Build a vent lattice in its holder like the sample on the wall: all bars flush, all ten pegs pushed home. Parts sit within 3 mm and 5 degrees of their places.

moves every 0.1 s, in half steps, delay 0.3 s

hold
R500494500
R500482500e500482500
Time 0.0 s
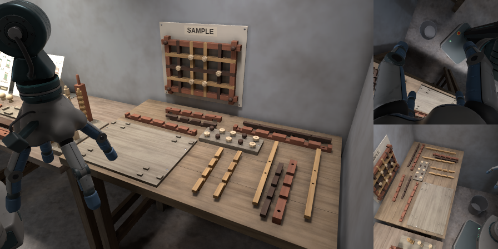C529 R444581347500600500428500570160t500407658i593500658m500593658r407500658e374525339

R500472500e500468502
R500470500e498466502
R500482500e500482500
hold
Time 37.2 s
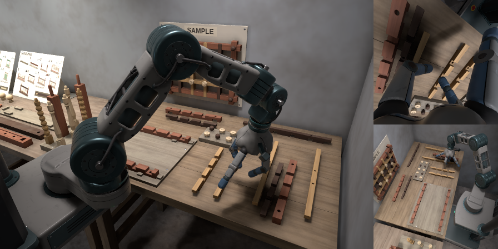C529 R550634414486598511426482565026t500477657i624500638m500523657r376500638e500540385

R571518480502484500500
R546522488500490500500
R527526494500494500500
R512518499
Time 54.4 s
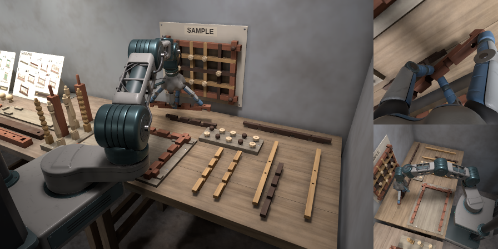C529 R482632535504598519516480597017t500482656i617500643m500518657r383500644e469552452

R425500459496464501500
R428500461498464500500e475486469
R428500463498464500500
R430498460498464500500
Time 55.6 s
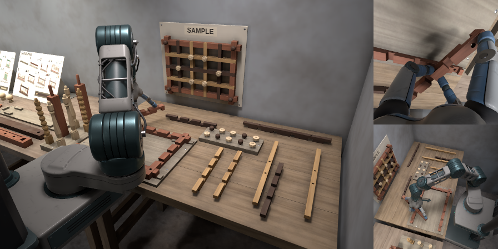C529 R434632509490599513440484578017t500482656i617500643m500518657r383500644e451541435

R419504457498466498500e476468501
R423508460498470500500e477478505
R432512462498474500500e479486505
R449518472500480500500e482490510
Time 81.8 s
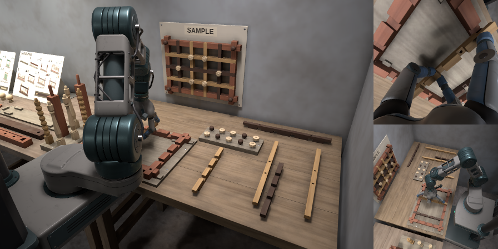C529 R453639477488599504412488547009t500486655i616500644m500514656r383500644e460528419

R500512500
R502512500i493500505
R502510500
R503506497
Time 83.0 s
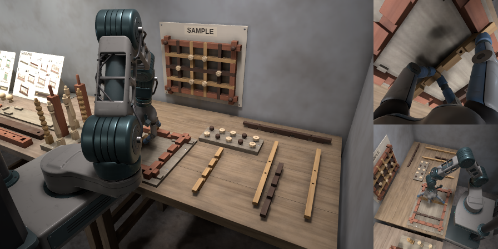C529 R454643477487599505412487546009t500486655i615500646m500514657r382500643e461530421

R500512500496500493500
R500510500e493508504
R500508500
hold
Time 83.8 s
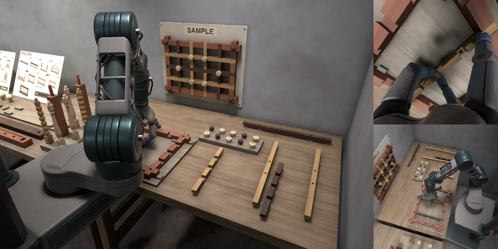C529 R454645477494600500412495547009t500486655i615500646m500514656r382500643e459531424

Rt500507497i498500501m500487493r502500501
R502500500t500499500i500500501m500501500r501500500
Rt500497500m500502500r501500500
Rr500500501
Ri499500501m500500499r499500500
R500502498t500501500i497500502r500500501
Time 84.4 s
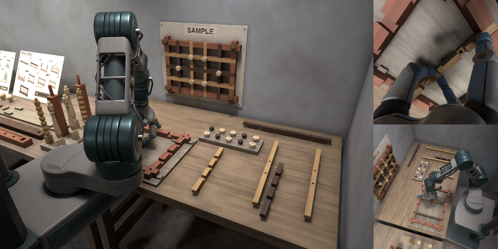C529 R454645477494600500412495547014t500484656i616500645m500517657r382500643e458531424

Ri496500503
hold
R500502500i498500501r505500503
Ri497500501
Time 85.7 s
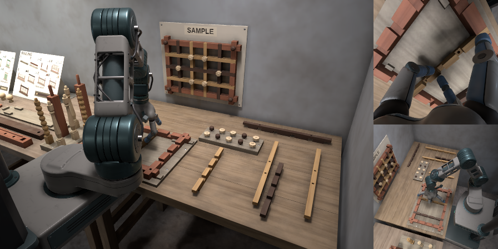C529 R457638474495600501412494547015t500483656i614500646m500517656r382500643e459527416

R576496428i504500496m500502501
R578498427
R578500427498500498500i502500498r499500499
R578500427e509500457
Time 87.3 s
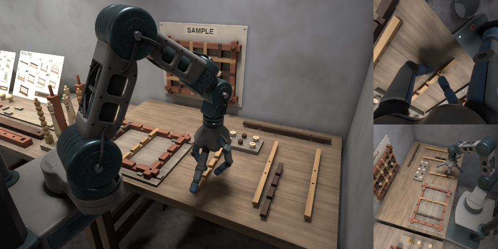C529 R522634413498600500412498547022t500480657i624500638m500521657r376500638e475526382

R575504432
R571506433
R563512441
R551518454
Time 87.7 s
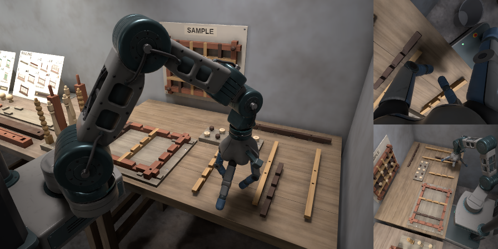C529 R538635397499600500412499547022t500480657i624500638m500521657r376500638e483530377

R532522470
R519526484
R507518492
hold
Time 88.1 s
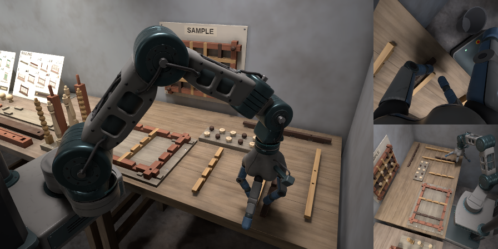C529 R550638385499600500412499547022t500480657i624500638m500521657r376500638e491535374

R500500500500500498500
R500498502
hold
hold
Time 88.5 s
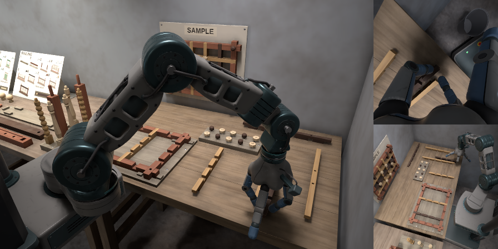C529 R552641384499600500412499547022t500480657i624500638m500521657r376500638e492537374

hold
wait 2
R498512500
R498524500
R500528502
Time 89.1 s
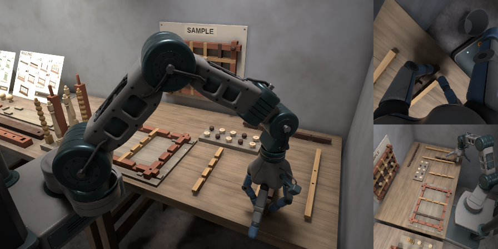C529 R552640384500600500412500547022t500480657i624500638m500521657r376500638e492536374

R500526502
R500520500
R500514500
R500508500
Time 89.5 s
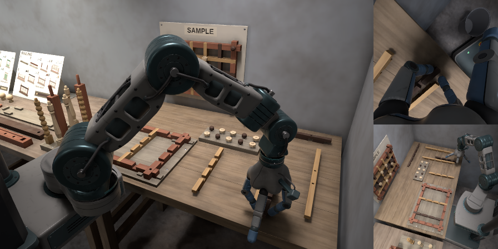C529 R552646384500600500412500547022t500480657i624500638m500521657r376500638e494539375

hold
hold
Rt500504500m500495500
hold
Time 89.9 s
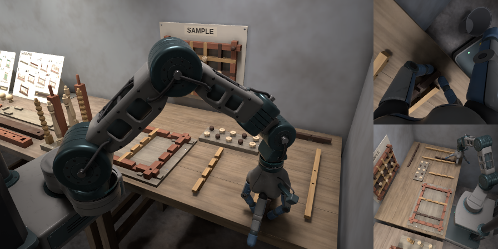C529 R552648384500600500412500547022t500480657i624500638m500521657r376500638e495539375

Rt500504500m500495500
Rt500502499m500496498
Rt500510495i498500502m500485492r504500504
Rt500516491i494500505m500475485r507500506
Rt500518490i493500506m500473483
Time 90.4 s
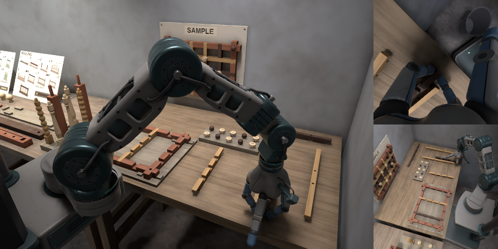C529 R552648384500600500412500547014t500483657i624500638m500516658r376500638e495539375

Rt500518490i493500506m500472482r507500505
Ri493500505m500473482r507500505
Ri493500505r507500505
Rt500517490i493500505r507500505
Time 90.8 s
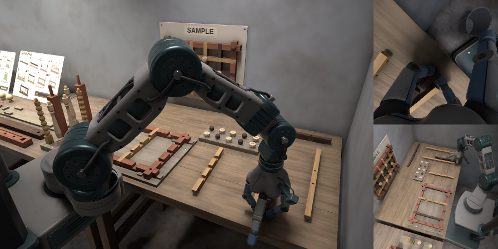C529 R552648384500600500412500547010t500485656i618500644m500514656r383500644e495539375

R499500496i493500505m500474483r507500505
R497500484500502500500i493500505
R492498471
R490498465
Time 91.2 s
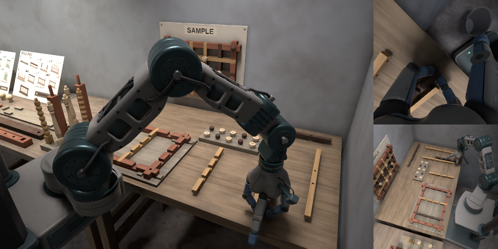C529 R552648384500600500412500547010t500485656i610500649m500514656r385500645e495539375

R493498471i501500499r507500505
R496500482e493506487
hold
Ri498500501r507500505
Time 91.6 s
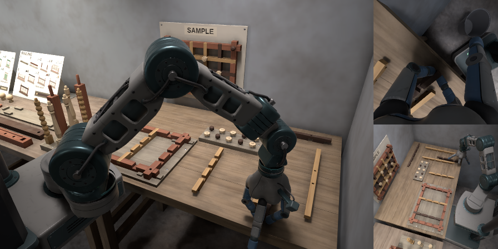C529 R550648378500600501412500548010t500485656i605500653m500514656r385500646e493538371

Ri496500502
hold
Ri496500502
Ri496500502
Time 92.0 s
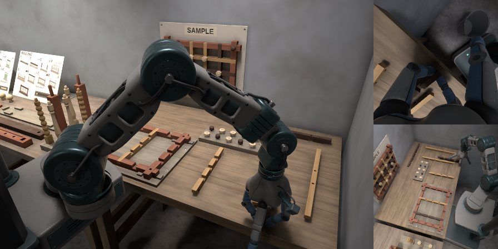C529 R550648377500600501412500548010t500485656i605500652m500514656r385500646e492539370

R500502500
Rt500509495i499500500m500486492r504500503
Rt500501500i502500499m500501500r501500500
Rt500498500m500502500r501500500
Rt500497500m500503500r501500500
Rr501500501
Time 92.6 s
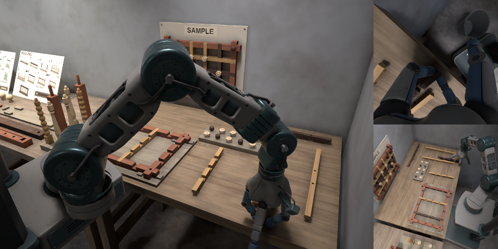C529 R550648377500600501412500548011t500485656i601500654m500515657r385500646e492539370

R500500500r498500499
hold
Rr501500501
Rt500499500i508500495m500501500r498500499
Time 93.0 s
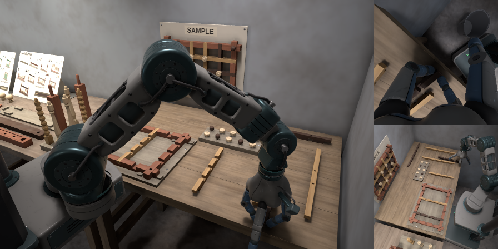C529 R550648377500600500412500548017t500482656i603500653m500518657r385500645e492539370

Rt500498501i514500491m500502501r496500496
Ri514500490r494500495
R500496500t500498501i513500490m500502501r495500495
R500486500i509500493
R503474505i507500495r497500497
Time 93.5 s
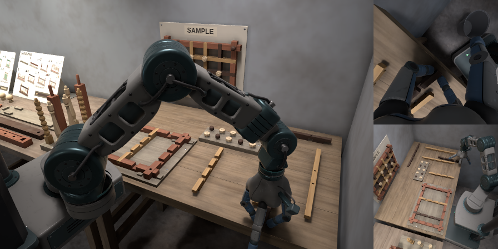C529 R550648377500600500412500548019t500481657i611500648m500519657r381500643e493539370

R507464513500500502500m500501500
R520464533503500505500i502500498
R533474558507500511500
R544486578507500515500
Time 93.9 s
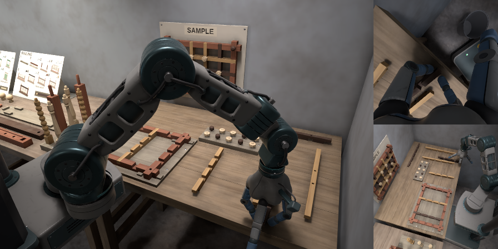C529 R550644378500600500412500548022t500480657i623500639m500520657r377500639e491537371

R550494587507500515500
R547498582507500513500
R540500571507502513500
R531504555506502509500
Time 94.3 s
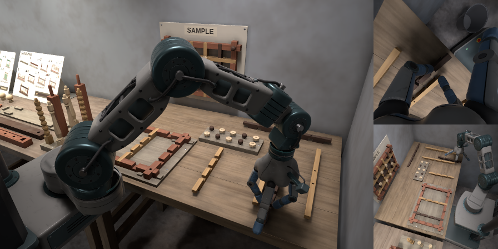C529 R558639391492600505413491548022t500479657i624500638m500521657r376500638e501542378

R521510538505500505500
R513510522503500503500
hold
hold
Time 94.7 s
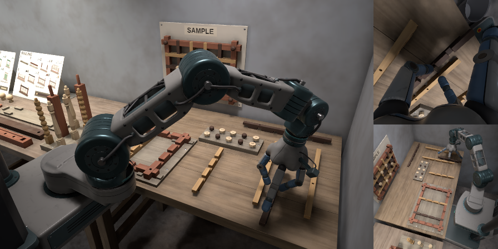C529 R565639405484598509414482548022t500479657i624500638m500521657r376500638e511550385

hold
hold
R500512500
R500524500
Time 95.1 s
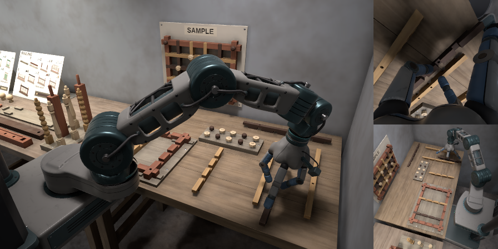C529 R566640407483598510415480548022t500479657i624500638m500521657r376500638e513551386

R500528500
R500526500
R498520500
R500514500
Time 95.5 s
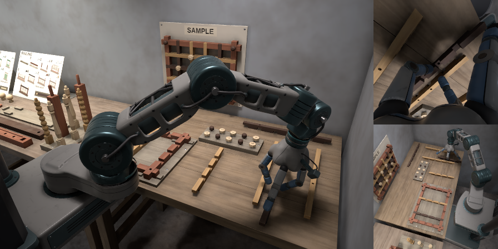C529 R567644407483598510415480548022t500479657i624500638m500521657r376500638e514553386

R500508500
hold
hold
Rt500504500m500495500
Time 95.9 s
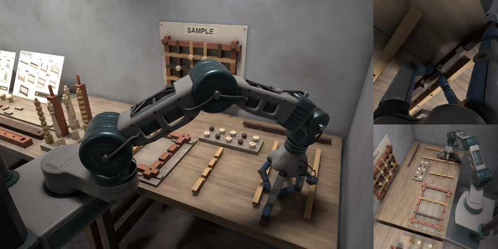C529 R566648407483598510415480548022t500479657i624500638m500521657r376500638e514554386

hold
Rt500504500m500495500
Rt500505500m500495500
Rt500505498m500492496
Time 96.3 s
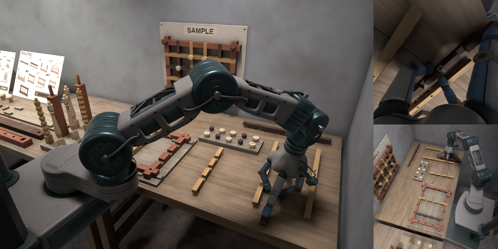C529 R566648407483598510415480548017t500482657i624500638m500518658r376500638e514554386

Rt500516491i497500502m500475485r503500502
Rt500525482i494500505m500462470r506500505
Rt500524483i493500506m500464472r507500506
Rt500524484i493500505m500463472r507500505
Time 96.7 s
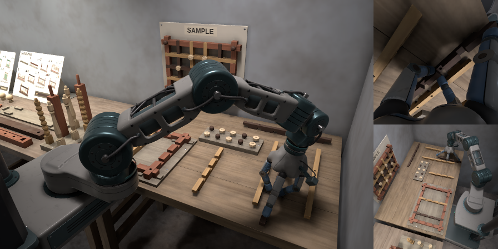C529 R566648407483598510415480548011t500485657i623500639m500515657r377500639e514554386

Rt500526482i493500505m500460468r507500505
R500500500502500500500t500527481i493500505m500459466r507500505
Rt500528481i493500505r507500505
R500500500
R500496500
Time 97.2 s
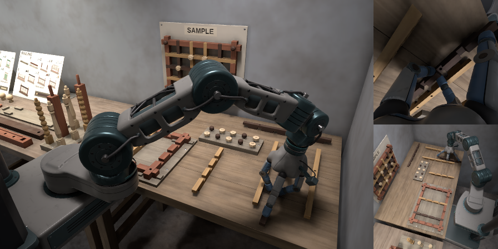C529 R566648407483598510415480548009t500486656i618500643m500514656r383500643e514554386

R500478500
R497458503
R480440513i493500505
R461436525
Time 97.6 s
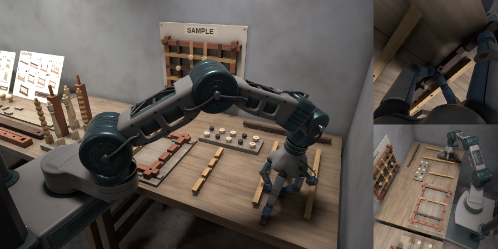C529 R566647407483598510414480548009t500486656i616500644m500514656r383500644e514553386

R437448539498500500500e450450505
R421468548
R412482554
R410490557500498500500
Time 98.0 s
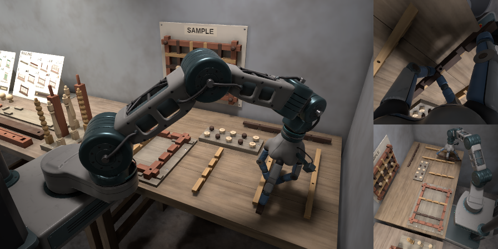C529 R561635410484598510414481548009t500486656i616500645m500514656r383500643e506543386

R410496557
R410498557
R410500557498500502500
R410500557
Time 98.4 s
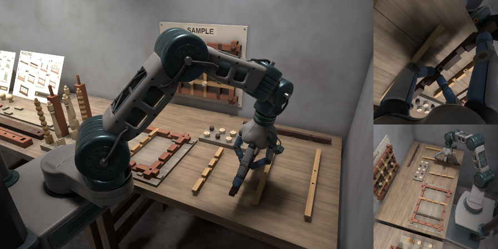C529 R542632422484598509414482548009t500486656i615500645m500514656r383500643e493534390

R410500557498498500500
R410498557
R412498556
R412500556e465492516
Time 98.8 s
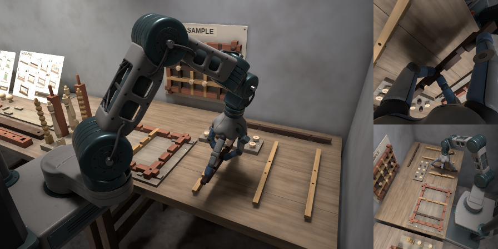C529 R523632434484598508414482548009t500486656i615500645m500514656r383500643e484528394

R412500556500498500500
R410498555498498500500
R410498557
R412502556
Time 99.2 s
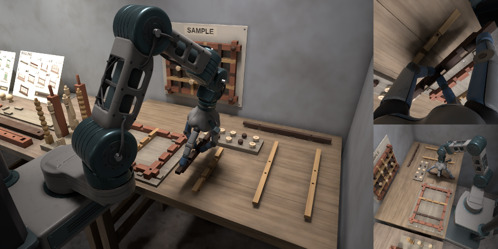C529 R504632447484598507414483547009t500486656i615500645m500514656r383500643e475526398

R414504554
R418506553500498500500
R428508547
R443512537
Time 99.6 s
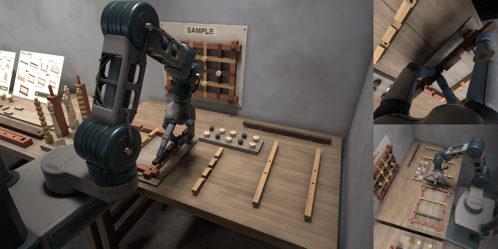C529 R485632459484599506413483547009t500486656i615500645m500514656r383500643e470524404

R460518523
R474522514
R489516507
hold
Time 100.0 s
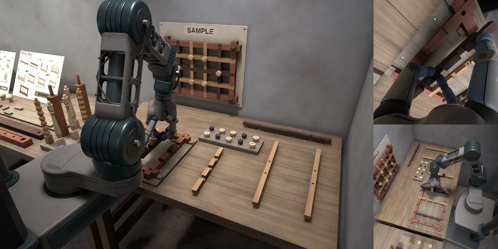C529 R471634468485599506413484546009t500486656i615500645m500514656r383500643e467524411

hold
hold
hold
R500498500498500500500
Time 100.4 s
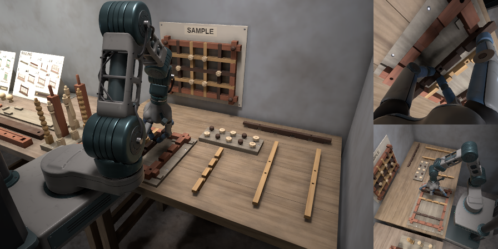C529 R469637469484599506413483546009t500486656i615500645m500514656r383500643e467525413

hold
R502500500
Rt500527482i493500505m500459465
hold
hold
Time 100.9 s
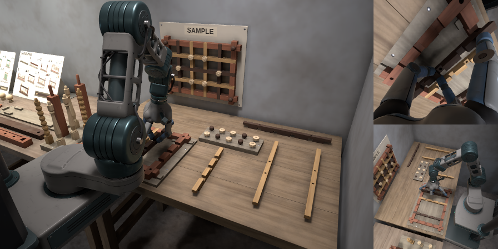C529 R469637469484599505413484547009t500486656i615500645m500514656r383500643e467525413

hold
R500506500503500503500
R500510500503500505500
R500512498504502507500
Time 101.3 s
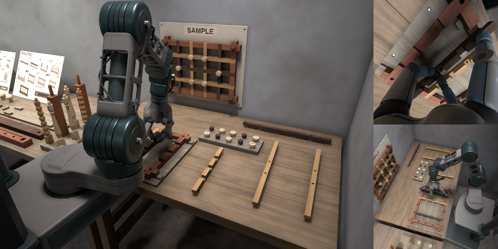C529 R469637469484599506413484547009t500486656i615500645m500514656r383500643e467525413

R500510500
R500510500
R500510500
R500512500
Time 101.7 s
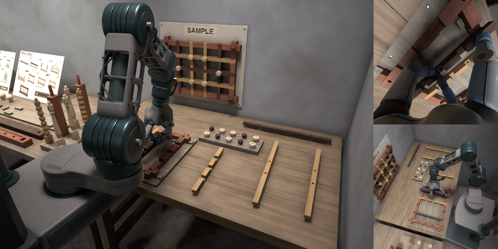C529 R469639469480598508414479547009t500486656i615500645m500514656r383500643e469526414

R500512500i493500505
R502510500
R504506499
R506504499
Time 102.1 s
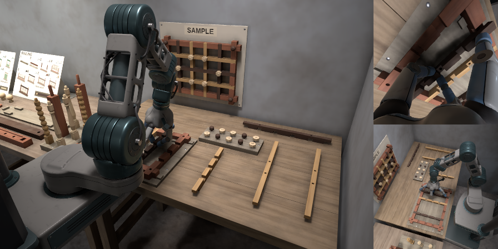C529 R469642469480598508414479547009t500486656i614500646m500514656r382500643e469527415

R505502497
R505502495
R507504494502500498500
R508504498501500496500
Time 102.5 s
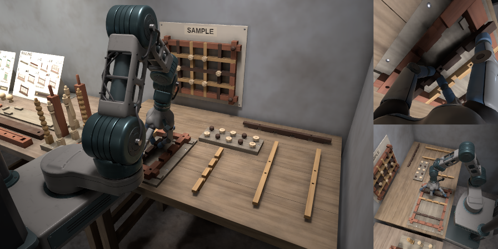C529 R470642469480598507414479547009t500486656i615500646m500514656r382500643e470527416

R506506499498500492500
R504508499495500489500
R502510500495500489500e484506502
R500512500496500493500e491508506
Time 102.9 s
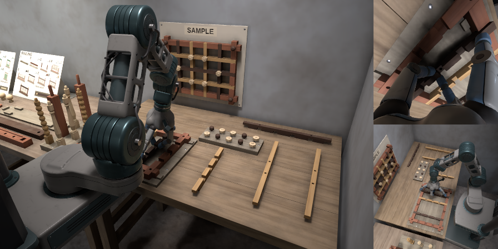C529 R470643469482598507414481547009t500486656i614500646m500514656r382500643e469527416

R500510500499500496500e495506505
R500510502e499502506
Re498502500
hold
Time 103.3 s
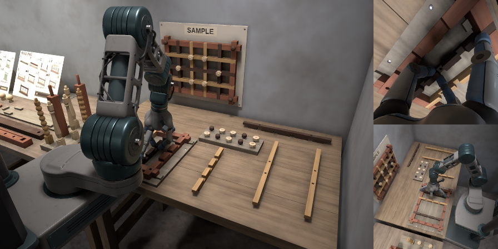C529 R470645469487599504413487547009t500486656i614500646m500514656r382500643e467528418

hold
hold
R502502500
Rt500521487i495500503m500466475r505500504
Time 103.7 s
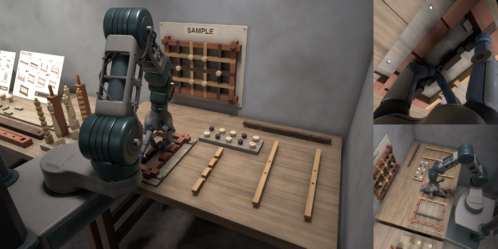C529 R470645469487599503413487547009t500486656i614500646m500514656r382500643e467529418

Rt500507496i498500501m500487493r502500501
Rt500499500i501500500m500501500r501500500
Rt500497500i500500501m500503500r501500500
R500502500r500500501
Ri499500500r501500501
Ri498500501r500500501
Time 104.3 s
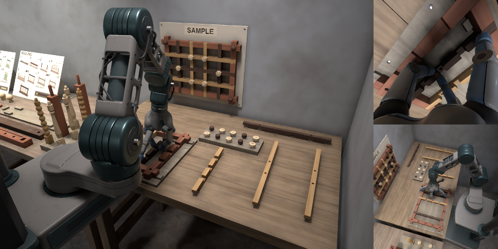C529 R470645469487599504413487547014t500484656i616500645m500517657r382500642e467529418

Ri497500502
Rt500501500i498500501
Rr500500499
Ri497500502r501500500
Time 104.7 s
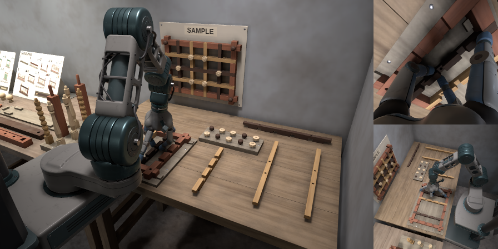C529 R470645469487599504413487547016t500483656i616500645m500517657r381500643e467529418

R500500500
R500492500
R502482500t500499500
R509468494i498500502
R520460487500500498500i501500500m500501500
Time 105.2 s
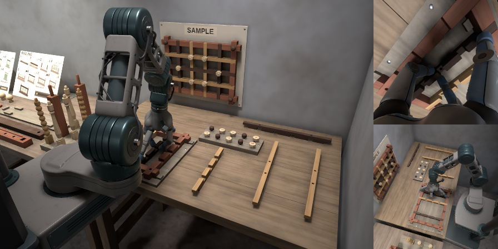C529 R470645469487599504413487547015t500483656i616500645m500518657r382500643e467528417

R546462475499500496500t500498500i505500496m500502500r497500498
R571470462499500494500t500498501i508500494m500503500r496500497
R588480452497498495500t500497501r496500497
R595488448496498493500i506500495m500502501r496500497
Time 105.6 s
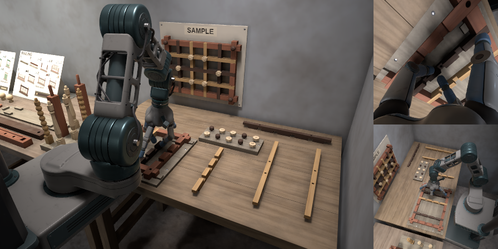C529 R473638467488599504413488547017t500482656i614500646m500518657r382500643e467525411

R595496448496498493500
R595500446498498492500i503500497
R595504448498498492500
R592506451496498493500
